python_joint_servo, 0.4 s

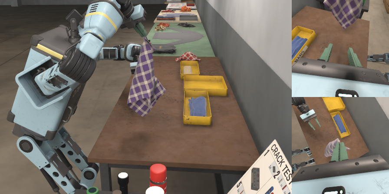R joints 144 44 -62 98 -69 90 -15, 460 -148 486, 41 52 -74, 91 -24 34, 2. L joints 86 66 -54 133 99 -51 -25, 416 130 181, 21 -79 -58, -98 -17 -13, 49. Torso joints 413. Base. Camera 633 -1402 701, -12 92 -37, 99 12 -1
right.servo_j([2.517, 0.763, -1.088, 1.709, -1.208, 1.573, -0.254])
right.gripper.move(0.002)
left.servo_j([1.497, 1.148, -0.945, 2.316, 1.729, -0.883, -0.428])
left.gripper.move(0.049)
torso.move(0.413)
base.move(0.000, 0.000, 0.000)

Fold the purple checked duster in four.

right.gripper.move(0.000)
